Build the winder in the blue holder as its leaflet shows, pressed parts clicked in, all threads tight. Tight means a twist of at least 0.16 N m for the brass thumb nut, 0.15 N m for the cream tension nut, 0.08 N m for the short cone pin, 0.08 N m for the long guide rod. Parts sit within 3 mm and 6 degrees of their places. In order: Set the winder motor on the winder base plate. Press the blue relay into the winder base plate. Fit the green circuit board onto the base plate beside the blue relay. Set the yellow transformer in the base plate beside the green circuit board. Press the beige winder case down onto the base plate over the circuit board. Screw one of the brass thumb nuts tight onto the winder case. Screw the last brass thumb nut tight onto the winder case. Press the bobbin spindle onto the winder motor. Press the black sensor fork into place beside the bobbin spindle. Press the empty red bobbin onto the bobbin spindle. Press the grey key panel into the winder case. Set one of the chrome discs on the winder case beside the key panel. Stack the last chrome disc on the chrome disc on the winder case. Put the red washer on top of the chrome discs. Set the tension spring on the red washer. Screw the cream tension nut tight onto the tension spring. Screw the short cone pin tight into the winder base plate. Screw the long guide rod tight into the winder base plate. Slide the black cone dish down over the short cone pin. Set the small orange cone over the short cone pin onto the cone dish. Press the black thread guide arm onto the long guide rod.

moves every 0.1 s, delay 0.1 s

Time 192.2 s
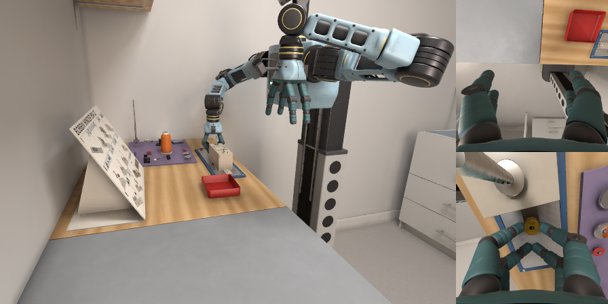C517 R490592564500600500400500492020t519482631i519518631m481507628r481493628e505517636 L543528429500600500469500595112t519566631i519434631m481434631r481566631e615495413

R507500500499537500500t500501500i500497499m500505502r500495502
R506500500499533500500i500498500m500501501r500499501
R501500501500499500500t500501500i500499500m500497499r500503499
R494500501500458501500t500498500i500502500m500499499r500501499
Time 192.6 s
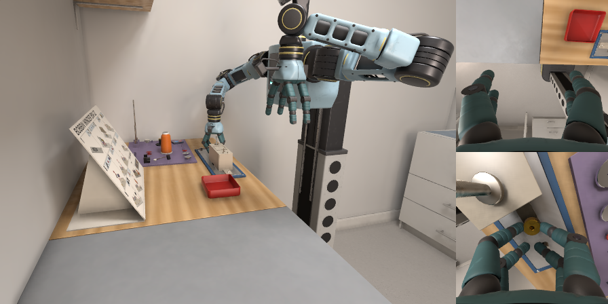C517 R492592564500600499402500521021t519481631i519519631m481511630r481489630e505517637 L543528429500600500469500595112t519566631i519434631m481434631r481566631e615495413

R490500499500433501500t500496500i500504500m500502499r500498499
R489500496500424501500t500496500m500504500r500496500
R490500494500422500500m500503500r500497500
R494500496500448500500t500503499i500496499m500504501r500496501
